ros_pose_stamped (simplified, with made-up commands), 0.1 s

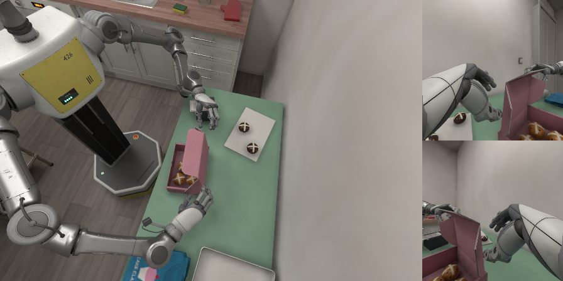R 734 -68 215, -24 75 -61, 55 62 56, 55, tips 13 15 134, 25 87 135, 6 87 135, -12 87 131. L 605 205 215, 43 -67 -61, -83 -2 -56, 56, tips 13 -15 134, 26 -87 136, 7 -87 136, -11 -44 71. Base. Camera 829 -201 976, -19 41 -89, 85 52 6
right_pose: {position: {x: 0.7344, y: -0.0681, z: 0.2149}, orientation: {x: -0.215, y: -0.872, z: -0.376, w: 0.228}}
right_gripper: {position: 0.0555}
right_thumb: {thumb_x: 0.0128, thumb_y: 0.0151, thumb_z: 0.1339}
right_index: {index_x: 0.0250, index_y: 0.0869, index_z: 0.1352}
right_middle: {middle_x: 0.0060, middle_y: 0.0868, middle_z: 0.1350}
right_ring: {ring_x: -0.0117, ring_y: 0.0869, ring_z: 0.1313}
left_pose: {position: {x: 0.6053, y: 0.2048, z: 0.2149}, orientation: {x: 0.565, y: -0.698, z: 0.438, w: 0.048}}
left_gripper: {position: 0.0555}
left_thumb: {thumb_x: 0.0127, thumb_y: -0.0151, thumb_z: 0.1342}
left_index: {index_x: 0.0259, index_y: -0.0866, index_z: 0.1356}
left_middle: {middle_x: 0.0067, middle_y: -0.0870, middle_z: 0.1358}
left_ring: {ring_x: -0.0106, ring_y: -0.0437, ring_z: 0.0713}
base: {forward: 0.0000, left: 0.0000, turn_left: 0.000}

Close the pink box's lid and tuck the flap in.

right_pose: {position: {x: 0.7248, y: -0.0541, z: 0.2142}, orientation: {x: -0.213, y: -0.872, z: -0.376, w: 0.230}}
right_gripper: {position: 0.0560}
right_thumb: {thumb_x: 0.0130, thumb_y: 0.0142, thumb_z: 0.1338}
right_middle: {middle_x: 0.0060, middle_y: 0.0860, middle_z: 0.1350}
right_ring: {ring_x: -0.0117, ring_y: 0.0862, ring_z: 0.1313}
left_pose: {position: {x: 0.6112, y: 0.1845, z: 0.2143}, orientation: {x: 0.563, y: -0.698, z: 0.440, w: 0.049}}
left_thumb: {thumb_x: 0.0127, thumb_y: -0.0145, thumb_z: 0.1342}
left_index: {index_x: 0.0259, index_y: -0.0867, index_z: 0.1356}
left_ring: {ring_x: -0.0106, ring_y: -0.0437, ring_z: 0.0714}
base: {forward: 0.0001, left: 0.0001, turn_left: 0.000}
